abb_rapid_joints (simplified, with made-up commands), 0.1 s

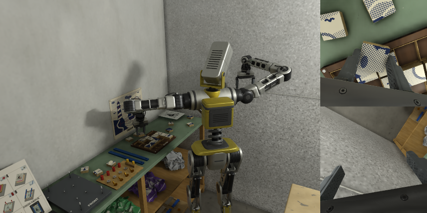R joints -4 112 29 117 -59 101 -144, 313 -344 369, 0 0 -100, 0 100 0, 110. L joints 68 92 -94 107 -103 57 35, 344 472 62, 15 4 -99, 26 -97 0, 45. Torso joints 462. Base. Camera -1419 471 920, 93 -9 -35, -11 -99 -6
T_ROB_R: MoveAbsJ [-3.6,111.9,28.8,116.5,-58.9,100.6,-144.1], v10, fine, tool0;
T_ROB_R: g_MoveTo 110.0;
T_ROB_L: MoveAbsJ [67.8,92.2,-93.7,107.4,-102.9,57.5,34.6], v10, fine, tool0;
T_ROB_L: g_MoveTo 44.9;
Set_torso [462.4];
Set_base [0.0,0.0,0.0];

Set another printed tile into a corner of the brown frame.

T_ROB_L: MoveAbsJ [65.1,99.6,-94.3,109.0,-95.9,52.3,1.1], v300, fine, tool0;
T_ROB_L: g_MoveTo 34.9;
